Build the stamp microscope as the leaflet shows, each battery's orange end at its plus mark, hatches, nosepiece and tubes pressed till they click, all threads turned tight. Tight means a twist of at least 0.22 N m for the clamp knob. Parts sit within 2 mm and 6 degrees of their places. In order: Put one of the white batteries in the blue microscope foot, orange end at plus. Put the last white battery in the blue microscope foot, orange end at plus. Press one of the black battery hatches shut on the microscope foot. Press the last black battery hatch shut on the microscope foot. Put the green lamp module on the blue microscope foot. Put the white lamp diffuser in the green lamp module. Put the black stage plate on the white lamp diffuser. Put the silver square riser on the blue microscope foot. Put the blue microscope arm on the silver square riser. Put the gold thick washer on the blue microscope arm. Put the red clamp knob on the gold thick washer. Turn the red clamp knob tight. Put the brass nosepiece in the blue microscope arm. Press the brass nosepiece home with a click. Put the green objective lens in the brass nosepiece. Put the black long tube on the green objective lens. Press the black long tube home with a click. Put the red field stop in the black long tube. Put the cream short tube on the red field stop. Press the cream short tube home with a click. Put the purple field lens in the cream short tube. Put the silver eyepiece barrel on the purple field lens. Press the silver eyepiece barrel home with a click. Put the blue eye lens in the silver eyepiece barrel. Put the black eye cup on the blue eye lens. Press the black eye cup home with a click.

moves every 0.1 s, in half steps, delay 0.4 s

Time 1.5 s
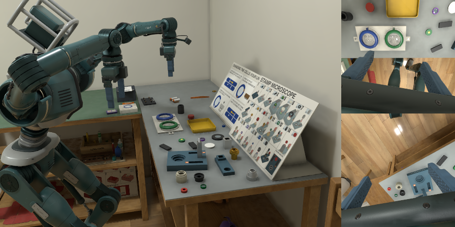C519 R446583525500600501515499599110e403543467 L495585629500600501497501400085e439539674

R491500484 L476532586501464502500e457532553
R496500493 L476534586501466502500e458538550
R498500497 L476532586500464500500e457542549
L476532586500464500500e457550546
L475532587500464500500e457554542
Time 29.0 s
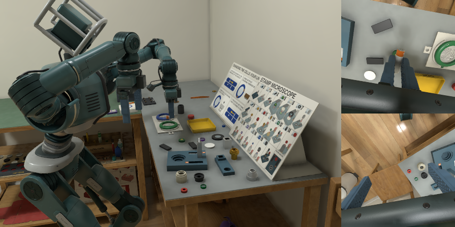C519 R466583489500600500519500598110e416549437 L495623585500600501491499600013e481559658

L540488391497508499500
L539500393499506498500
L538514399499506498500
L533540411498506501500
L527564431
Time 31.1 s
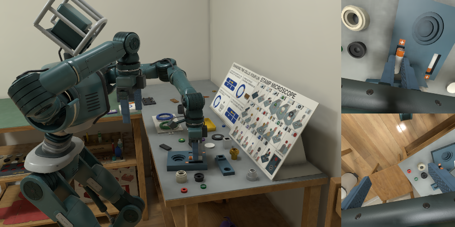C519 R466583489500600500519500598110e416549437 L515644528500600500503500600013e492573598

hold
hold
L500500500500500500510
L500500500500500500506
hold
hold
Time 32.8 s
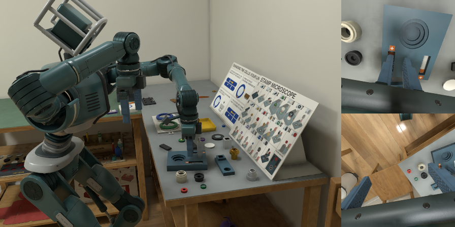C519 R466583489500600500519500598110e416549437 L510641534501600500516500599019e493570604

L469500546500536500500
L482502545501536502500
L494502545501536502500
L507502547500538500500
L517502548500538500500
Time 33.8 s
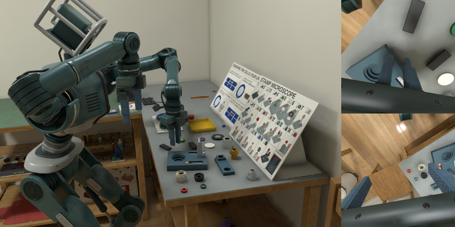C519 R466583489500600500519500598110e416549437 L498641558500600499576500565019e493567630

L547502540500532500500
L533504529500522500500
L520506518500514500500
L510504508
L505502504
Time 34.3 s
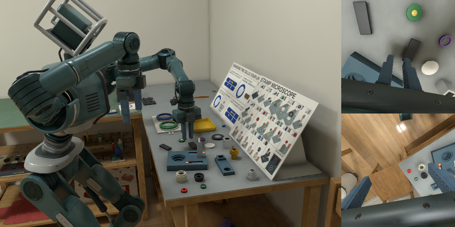C519 R466583489500600500519500598110e416549437 L511642571500600500593500537019e491569641

L503500501500502500500
hold
hold
hold
L500510500502498499517
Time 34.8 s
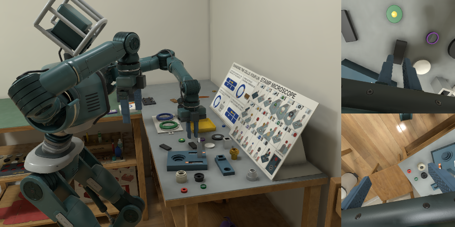C519 R466583489500600500519500598110e416549437 L515643574500600500596500529019e490570643

L500520500
L500528500500498500500
L500530500e502508496
L500528500
L500524500
L500516500
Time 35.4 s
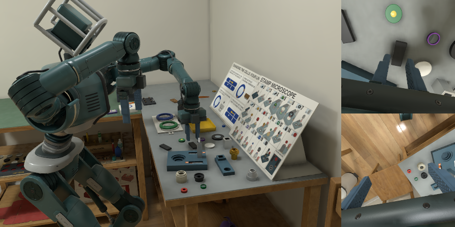C519 R466583489500600500519500598110e416549437 L515645574500600500596500529035e491571643

L500508500
L500504500
hold
hold
hold
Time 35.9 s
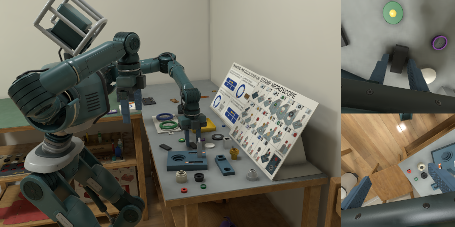C519 R466583489500600500519500598110e416549437 L515651574500600500596500529036e491573642

L500498504
L501498506
L500500504
hold
hold
hold
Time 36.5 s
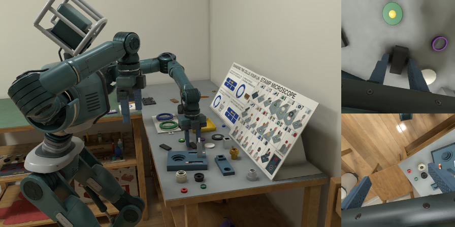C519 R466583489500600500519500598110e416549437 L515652575500600500596500529036e491574642

L500500500500500500478
hold
hold
hold
hold
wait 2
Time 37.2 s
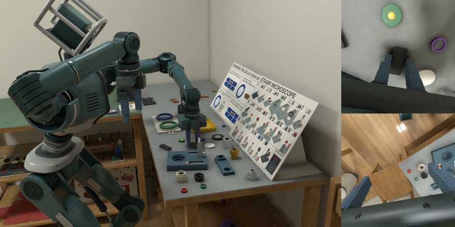C519 R466583489500600500519500598110e416549437 L515652575500600500596500529024e491574643

hold
L500480500
L500458500500496500500
L499446491500488500500
L499446482500478500500
L500464477500468500500
L501486474501464502500
L502498471501462502500
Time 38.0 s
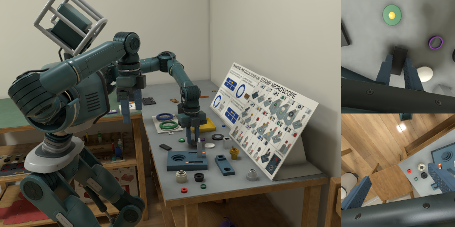C519 R466583489500600500519500598110e416549437 L516647575500600500595500530023e491572643

L502500471500462500500
L502498471499462498500
L502498471500464500500e506494471
L500498472500464500500e504490472
L502498471500462500500
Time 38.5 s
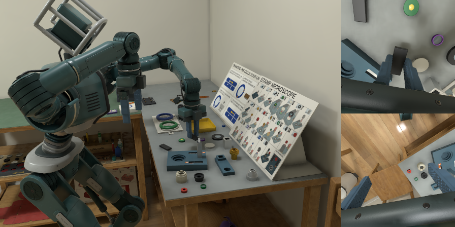C519 R466583489500600500519500598110e416549437 L516640569500600501583500556023e492568638

L501498469500462500500
L502498471500462500500
L500498472500462500500
L500498472500462500500
L500500472500464500500
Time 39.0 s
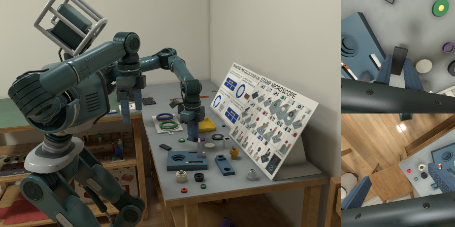C519 R466583489500600500519500598110e416549437 L516639561500600500559500581023e493567631

L502500471500464500500
L501498474499464498500
L500500477499468498500
L500510484500480500500
L500520493500490500500
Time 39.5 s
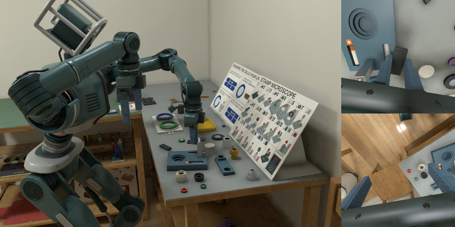C519 R466583489500600500519500598110e416549437 L516639554500600501527499596023e494567623

L501518497500496500500
L500510500
L500504500
L500502500
hold
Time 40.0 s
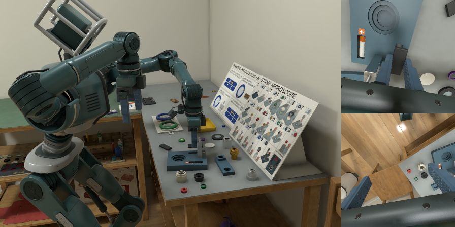C519 R466583489500600500519500598110e416549437 L516641548500600500503500600023e494567618

hold
L499510498
L499520498
L499526498
L500524500
L500520500
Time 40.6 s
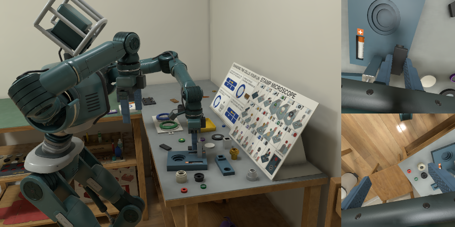C519 R466583489500600500519500598110e416549437 L516642548500600500503500600023e494568618

L501524502
L501526502
L501526502
hold
hold
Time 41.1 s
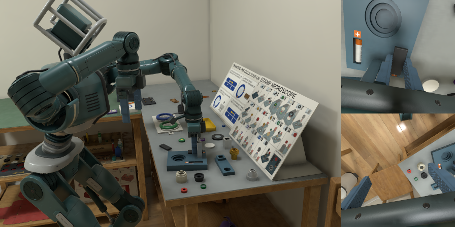C519 R465583489500600500519500598110e416549437 L516646548501600500503500600023e494570617

L500512500
L500498500
L500496500
hold
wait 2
L500496500500500500510
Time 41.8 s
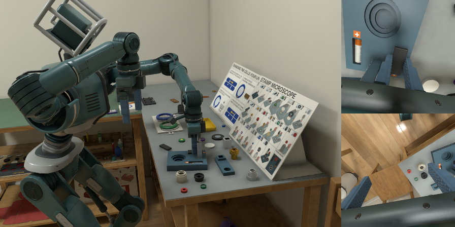C519 R466583489500600500519500598110e416549437 L516646548501600500503500600023e495571617

L500496500500500500505
hold
hold
hold
hold
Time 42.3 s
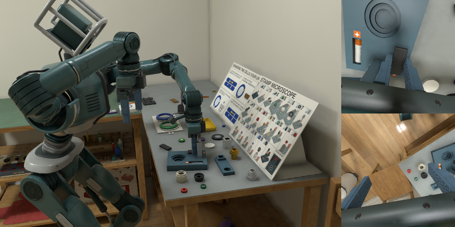C519 R466583489500600500519500598110e416549437 L516646548501600500503500600028e495570617

L499480503
L496464505500504500500
L481468516500516500500
L465486528501528502500
L458496534500536500500
L456502535500538500500
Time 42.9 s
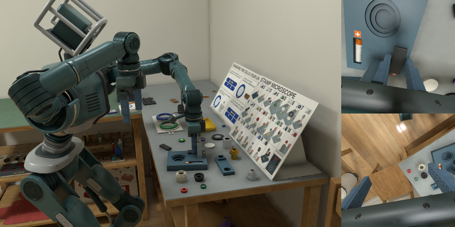C519 R466583489500600500519500598110e416549437 L516644548500600500503500600028e494569618

L455504538500538500500e493490539
L455504538501536502500
L456504535500536500500
L456504535500538500500
L455504538501538502500
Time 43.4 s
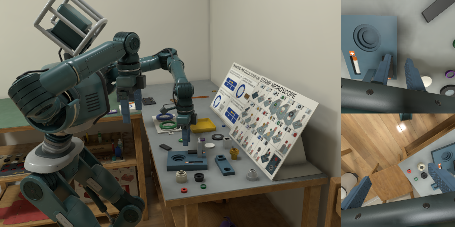C519 R466583489500600500519500598110e416549437 L507640555501600500528500596028e493566627

L457504537501536502500
L458504534500536500500
L463504531500532500500
L474506522500524500500
L484506512501514502500
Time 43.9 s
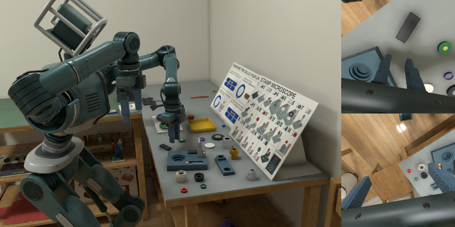C519 R466583489500600500519500598110e416549437 L495641565500600500559500581028e491565637

L491506505
L495504503502502499500
hold
hold
hold
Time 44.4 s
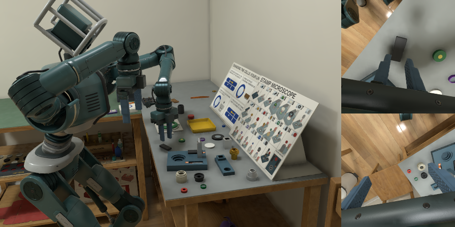C519 R466583489500600500519500598110e416549437 L487642572500600500578500563028e489565644

hold
L499518503498500501508
L499536503e503514498
L499540503
L500532500
L498522501
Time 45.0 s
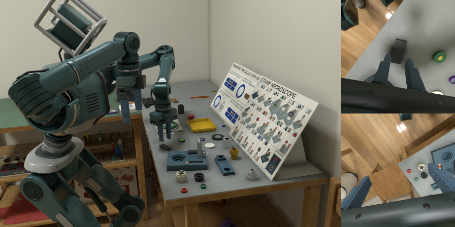C519 R466583489500600500519500598110e416549437 L486643573501600501578499562028e489565644

L499512503
hold
L500500500
hold
hold
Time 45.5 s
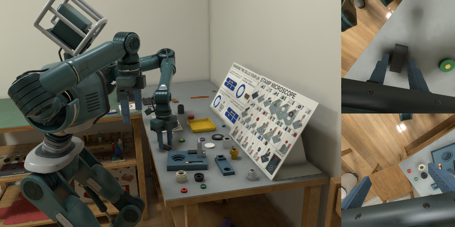C519 R466583489500600500519500598110e416549437 L486651573500600500578500562036e490569644

L500500500500500500478
hold
hold
hold
hold
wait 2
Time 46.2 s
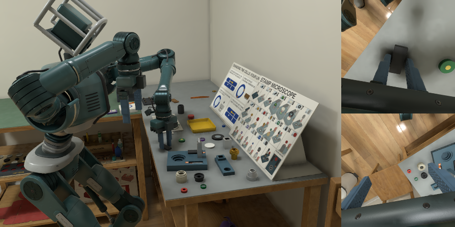C519 R466583489500600500519500598110e416549437 L486652573500600500578500562024e490570644

hold
L500482500
L500462496
L503448477500492500500
L507446456501482502500
L512464437501472502500
L514484425500468500500
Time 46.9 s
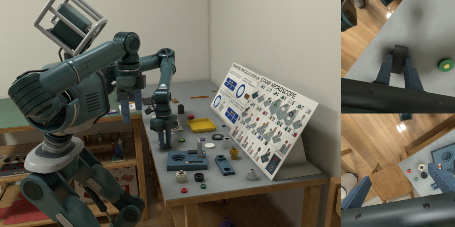C519 R466583489500600500519500598110e416549437 L486649573500600500578500562023e490569644

L518496420500466500500e515494419
L522498422499464498500
L529498427499464498500
L538498434500466500500
L548498439500464500500
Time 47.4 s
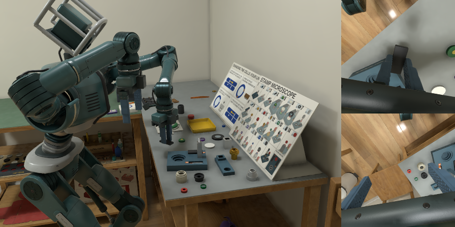C519 R466583489500600500519500598110e416549437 L488640559500600501563500578023e492564633

L555498444499464498500
L562498452499466498500
L568498458499466498500
L567498460499468498500
L559502465500472500500
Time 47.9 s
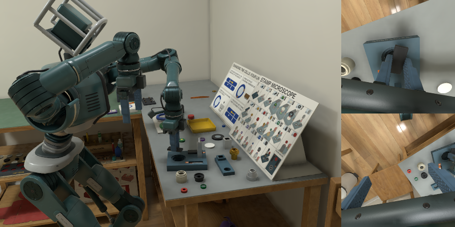C519 R466583489500600500519500598110e416549437 L498639540500600501534499594023e494565614

L538512478500482500500
L518520492499492498500
L506518499
hold
L502502499
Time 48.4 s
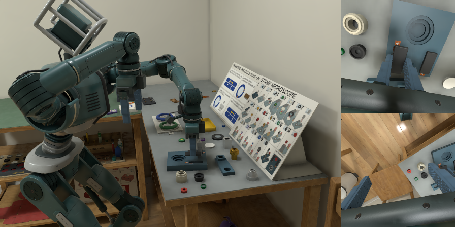C519 R466583489500600500519500598110e416549437 L514639529500600501505499600023e492569600

L500502500500498500500
hold
L500500500500500500500
L500502500
L500514500
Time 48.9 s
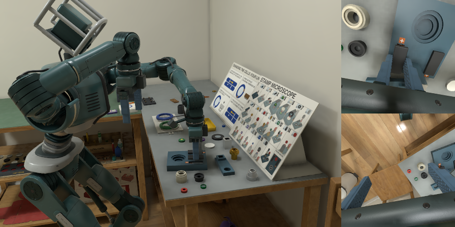C519 R466583489500600500519500598110e416549437 L516642529501600500504500600023e492571598

L500526500
L500530500
L500526500
L501522502
L501524502
hold
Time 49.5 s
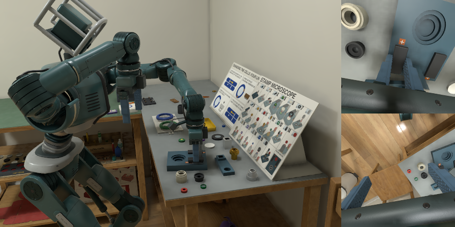C519 R466583489500600500519500598110e416549437 L516645529500600500503500600023e492573598

hold
L501510502
L501498502
L501496502
hold
hold
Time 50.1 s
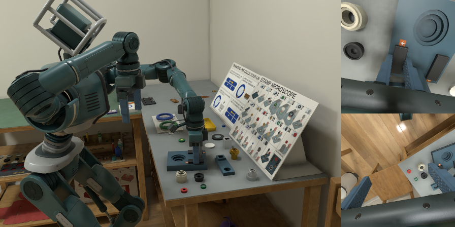C519 R465583489500600500519500598110e416549437 L516646528501600500503500600023e492574597

hold
L500496500500500500510
L501496502500500500505
hold
hold
hold
